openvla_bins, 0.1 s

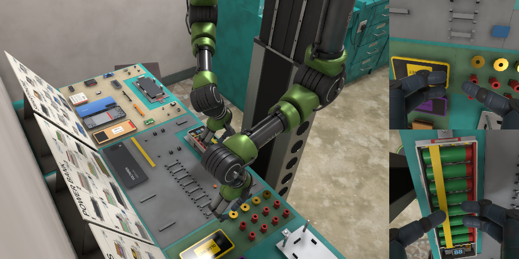R 74 56 1166, -8 77 63, -82 31 -48, 20, tips 0 -20 129, 12 18 131, -12 18 131. L 94 235 919, -12 79 61, 82 -27 50, 20, tips 0 19 130, 12 -18 131, -12 -18 131. Base. Camera 1670, 2 -74 -67

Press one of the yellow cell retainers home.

128 128 128 128 128 128 41 128 128 128 128 128 128 128 128 128 128 128 128 128 128 128 40 128 128 128 128 128 128 128 128 128 128 128 128
